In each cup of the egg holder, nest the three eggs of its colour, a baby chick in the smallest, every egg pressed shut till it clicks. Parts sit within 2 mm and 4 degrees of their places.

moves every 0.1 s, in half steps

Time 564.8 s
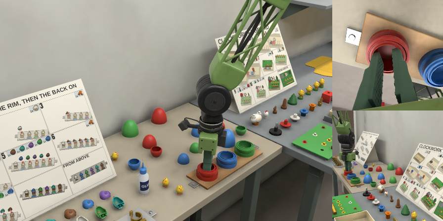C528 R532670479500600500522500598016e590506479

R500502500
hold
hold
R500500500500500500492
hold
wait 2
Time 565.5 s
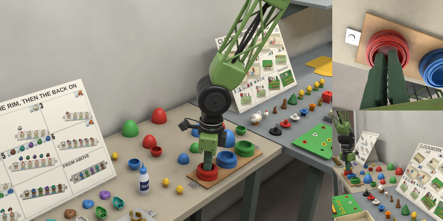C528 R532670479500600500522500598005e590506479

R500498500
R500496500
R500490500
R500482500
R500478500
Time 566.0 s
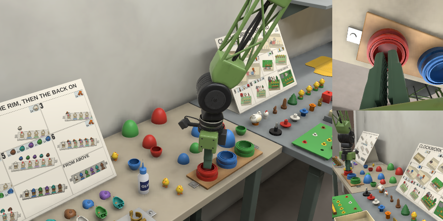C528 R532668479500600500522500598005e591505479

R500480500
R500486500
hold
hold
hold
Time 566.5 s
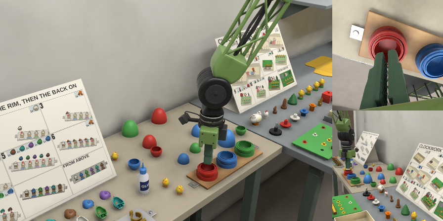C528 R532664479500600500522500598005e594503479

R490498507500500500531
R479498513
R467500524
R454498533
R441500544
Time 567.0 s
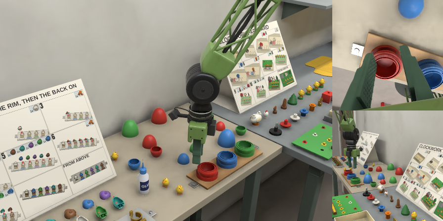C528 R525664484500600500522500598036e591506482

R433500548
R429500551
R429500553
R429502553
R431500548
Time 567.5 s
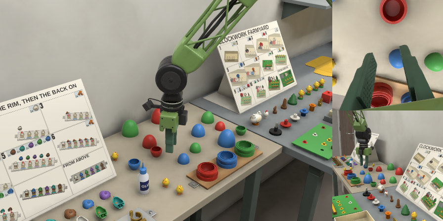C528 R504664499500600500522500598036e582514491

R441500542
R454500533
R469500522
R483500513
R492500506
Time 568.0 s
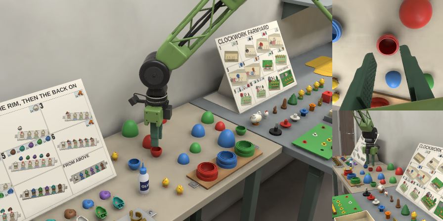C528 R494664506500600500522500598036e576520495

hold
hold
R500500498
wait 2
R500516500
R500528500
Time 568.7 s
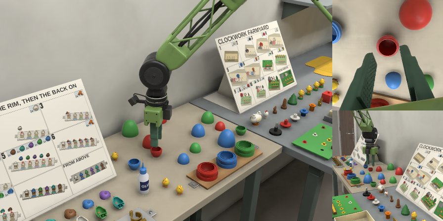C528 R494665506500600500522500598036e576521495

R498532500
R500522500
R500516500
R500510500
hold
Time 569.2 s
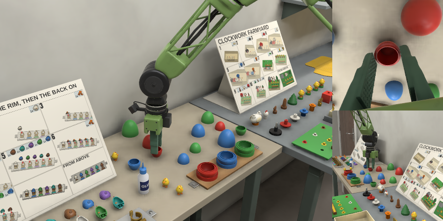C528 R494671506500600500522500598036e573524496

hold
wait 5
R500500500500500500492
hold
hold
hold
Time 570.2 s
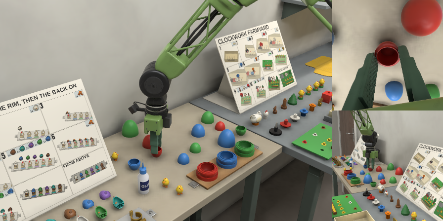C528 R494671506500600500522500598032e573524496

hold
R500500500500500500495
R500498500
R500494500
R500484498
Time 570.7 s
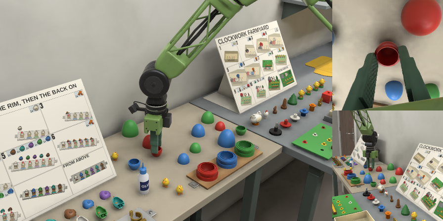C528 R494671506500600500522500598032e573523496

R502470498
R513458491
R529450480
R546452467
R563464456
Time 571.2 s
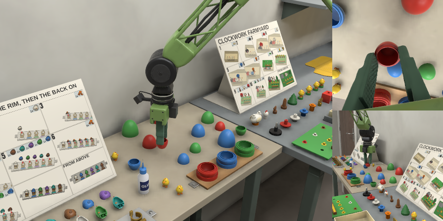C528 R500660502500600500522500598032e581514492

R573478447
R577490443
R579496443
R579498445
R573498449
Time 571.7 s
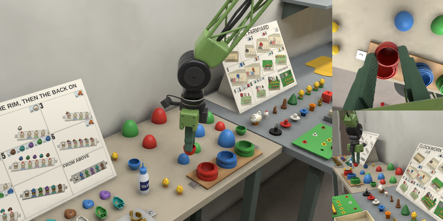C528 R521656487499600500522500598032e594503483

R557500458
R542500469
R527500480
R515500489
hold
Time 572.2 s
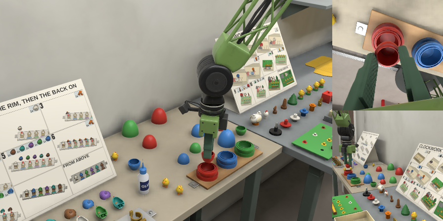C528 R532656479500600500522500598032e599499479

hold
hold
R500510500
R500522500
R498532500
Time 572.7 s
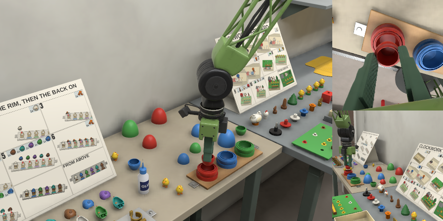C528 R532660479500600500522500598032e597500479

R500534500
R500532500
R500526500
R500518500
R500512500
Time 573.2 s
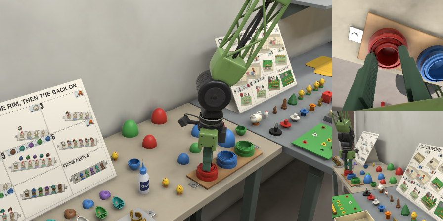C528 R532667479500600500522500598032e592505479

R500508500
hold
hold
hold
R500500500500500500515
R500500500500500500505
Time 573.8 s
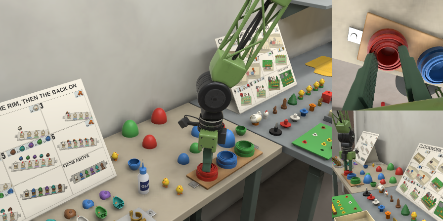C528 R532667479500600500522500598032e591505479

hold
hold
R500500500
R500494500
R494490500
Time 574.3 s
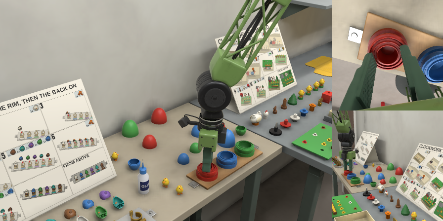C528 R531667479500600500522500598037e592505479

R484486503
R466486506
R446488509
R425494513
R409496518
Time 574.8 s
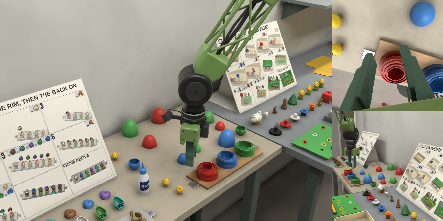C528 R517664481500600500522500598037e588508480

R399498518
R397500519
R397500519
R397500521
R407502518
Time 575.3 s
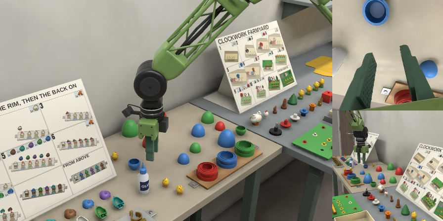C528 R489663487501600500522500598037e575520483

R425504515
R444502510
R464504506
R482502503
hold
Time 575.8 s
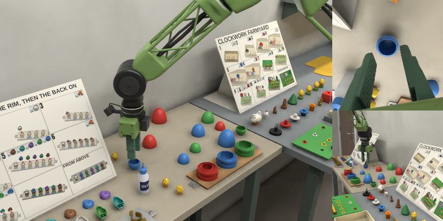C528 R478664489500600500522500598037e568528485

hold
hold
R500514500
R500528500
R500532500
R500524500
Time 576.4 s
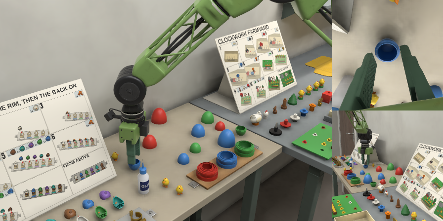C528 R478669489500600500522500598037e566531485

R500516500
R500510500
hold
hold
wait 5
R500500500500500500491
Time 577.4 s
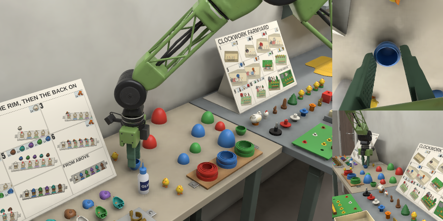C528 R478671489500600500522500598037e565532485

hold
hold
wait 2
R500500500500500500495
R500498500
R500494500
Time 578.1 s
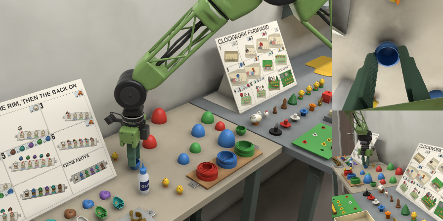C528 R478671489500600500522500598032e565532485

R502484500
R504470500
R518460501
R540454503
R565456506
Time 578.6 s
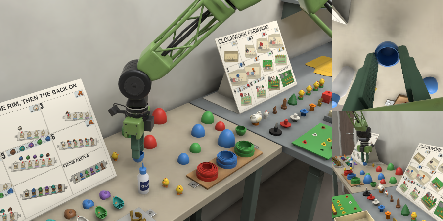C528 R482663489500600500522500598032e571525485

R583466507
R593478506
R597486508
R599492508
R599496508
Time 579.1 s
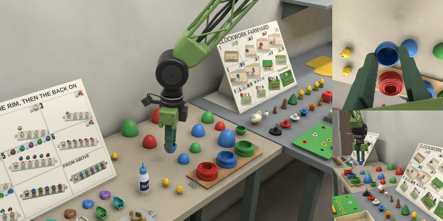C528 R507657491499600500522500598032e587509486

R599498508
R599498508
R599500508
R599500508
R589500508
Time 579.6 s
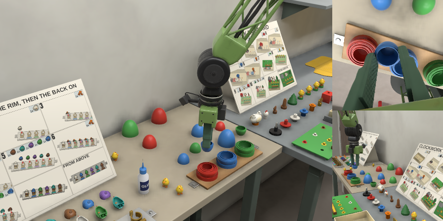C528 R532657493499600500522500598032e601498488

R572498505
R552500505
R534500502
R516500501
R506500500
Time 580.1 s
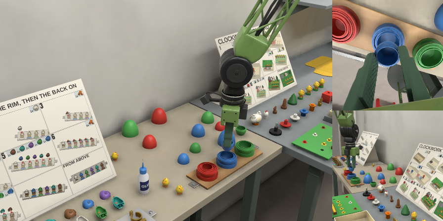C528 R548656494500600500522500598032e607494488

hold
R500500500
hold
R500506500
R500516500
R500526500
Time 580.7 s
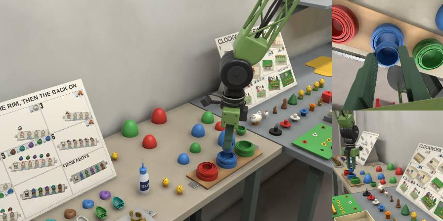C528 R548659494500600500522500598032e606495489

R500532500
R500534500
R500530500
R498520500
R498514500
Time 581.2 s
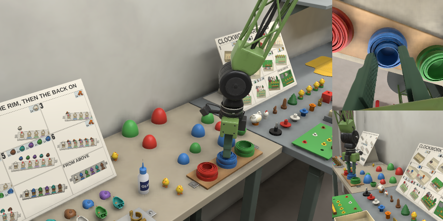C528 R548666494500600500522500598032e600499489

R500510500
R500506500
hold
R500502500
hold
R500500500
hold
R500500500500500500514
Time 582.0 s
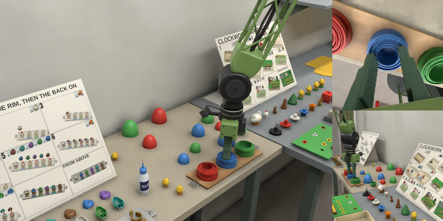C528 R548668494500600500522500598032e598500489

R500500500500500500505
hold
hold
R500500500
R500496500
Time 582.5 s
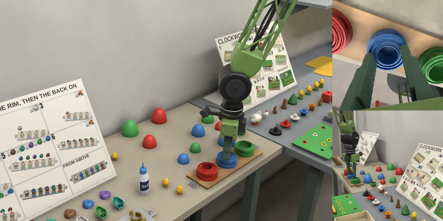C528 R548667494500600500522500598037e598500489

R502488504
R505480510
R510478525
R517482545
R526486564
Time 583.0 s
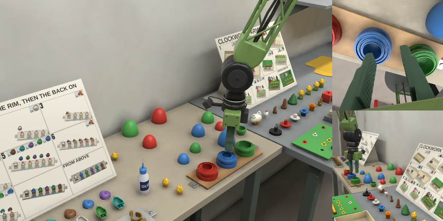C528 R550663500500600500522500598037e603497493

R533490580
R538494590
R538498592
R538500590
R538502590
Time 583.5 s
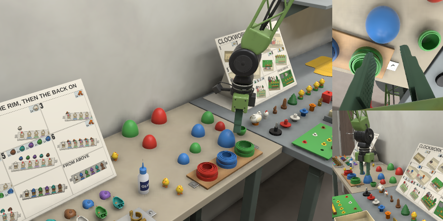C528 R561662526500600499522501598037e610495508

R533506582
R528508566
R519510547
R512510529
R505508514
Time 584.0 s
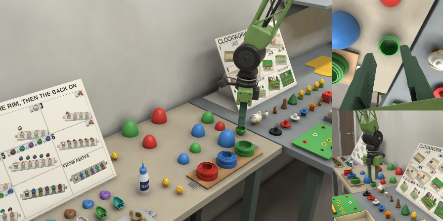C528 R567664540500600500522500598037e612496519

hold
hold
hold
R500514500
R500528500
R500532500
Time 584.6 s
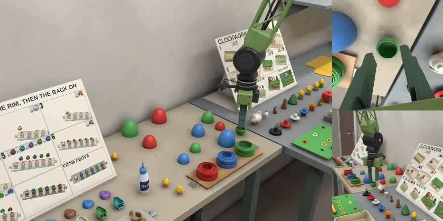C528 R567667541500600500522500598037e610498521

R500524500
R500516500
R500510500
hold
hold
